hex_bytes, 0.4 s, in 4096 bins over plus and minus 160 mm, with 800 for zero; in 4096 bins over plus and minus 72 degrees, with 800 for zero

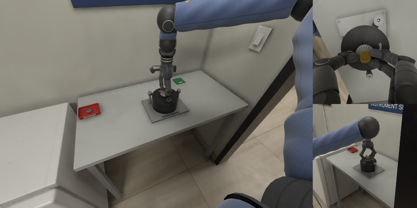R 51 442 587, 1 100 0, -15 0 99, 26, tips 0 -27 159, 15 22 161, -15 21 160. Base. Head -13 43. Camera 570, 0 68 73, 100 0 0

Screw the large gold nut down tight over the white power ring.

8018077FF801801775C8480081C7FF8008097FE8008197F5800800800800800
